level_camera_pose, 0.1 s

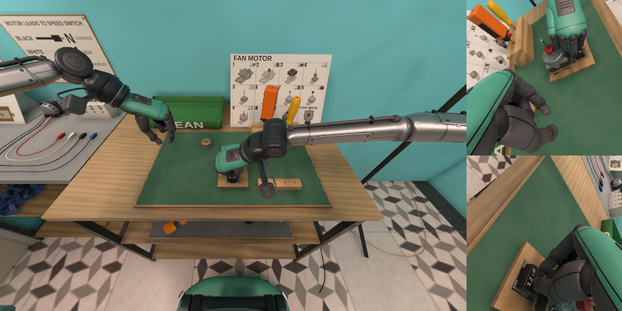R -8 403 292, 6 95 32, -100 6 4, 0, tips 14 37 125, 18 46 124, 7 44 68, -10 41 61, -22 40 55. L -199 299 339, 0 100 1, -97 0 -26, 7, tips 15 -31 125, 16 -62 126, 7 -44 74, -10 -40 66, -22 -39 60. Base. Head 0 39. Camera 454, 0 73 68, 100 0 0
R498601323506595532400506504000t500500500i500500500m500500500r500500500l500500500 L450575335500600501403500474007t500500500i500500500m500500500r500500500l500500500 B500500500 E500500

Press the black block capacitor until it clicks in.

R499607323508595530400507504000t504533486i505477487m500500498r500501498l500500498 L450575336500600500403500474007t500501500m500500499
